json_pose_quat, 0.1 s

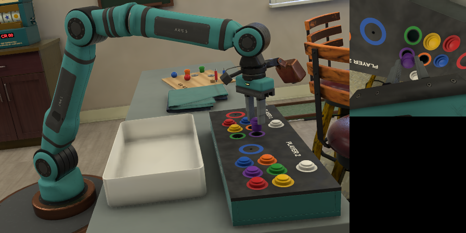R 742 -492 860, 0 0 -100, -34 94 0, 33. Base. Camera 393 -1473 1238, 11 94 -32, 98 -16 -12
{"arm": {"position": [0.742, -0.492, 0.860], "rotation": [0.002, 0.175, -0.985, -0.001], "gripper": 0.033}, "base": [0.000, 0.000, 0.000]}

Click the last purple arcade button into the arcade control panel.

{"arm": {"position": [0.741, -0.496, 0.856], "rotation": [0.002, 0.175, -0.985, 0.001], "gripper": 0.000}}
